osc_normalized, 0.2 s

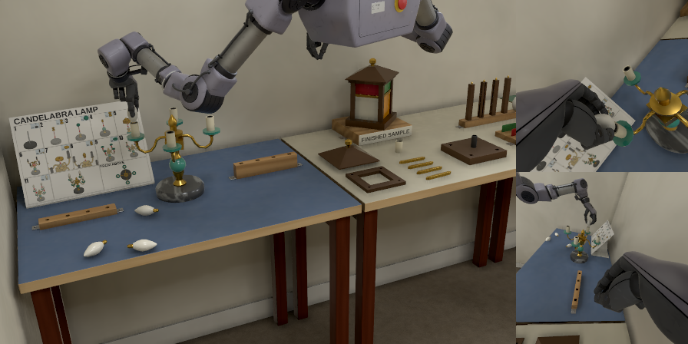R 395 -256 376, -21 25 -94, 66 75 5, 0, tips 15 41 124, 21 52 125, 5 49 125, -12 41 60, -27 39 55. L 592 374 292, 0 2 -100, -79 62 1, 24, tips 17 -27 124, 22 -66 125, 5 -66 125, -12 -43 56, -28 -39 52. Base. Camera -1017 1212 831, 71 -58 -40, -65 -76 -5

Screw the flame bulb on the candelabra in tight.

[0.000, 0.000, 0.000, 0.000, 0.000, 0.000, 1.00, 0.000, 0.000, 0.000, 0.000, 0.000, 0.000, 0.000, 0.000, 0.000, 0.000, 0.000, 0.000, 0.000, 0.000, 0.000, 0.001, -0.001, 0.001, -0.008, -0.009, -0.200, 0.81, 0.000, 0.000, 0.000, 0.000, 0.000, 0.000, 0.000, 0.000, 0.000, 0.000, 0.000, 0.000, 0.000, 0.000, 0.000, 0.000, 0.000, 0.000]
